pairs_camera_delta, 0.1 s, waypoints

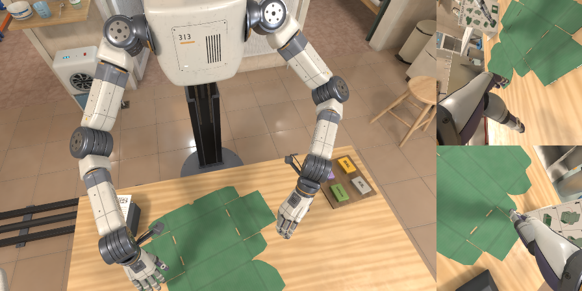R -234 358 800, -23 13 96, 46 89 0, 28, tips 55 104 74, 26 141 100, 4 153 102, -18 145 98, -39 121 88. L 254 250 828, 33 69 65, 82 -55 16, 96, tips 15 12 123, 21 -106 124, 4 -106 125, -13 -107 122, -28 -104 102. Base. Camera 1762, -4 -56 -82

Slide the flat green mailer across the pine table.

R: position x=+1 y=+0 z=+0 rotation rx=-0.3 ry=+0.3 rz=+0.0 grip=+1 thumb thumb_x=+0 thumb_y=+0 thumb_z=+0 index index_x=+0 index_y=+2 index_z=-3 middle middle_x=+0 middle_y=+0 middle_z=+0 ring ring_x=+0 ring_y=+0 ring_z=+0 little little_x=+0 little_y=+2 little_z=-3 | L: position x=-21 y=+14 z=+38 rotation rx=-1.4 ry=+4.8 rz=+4.5 | base forward=+0 left=+0 turn_left=+0.0
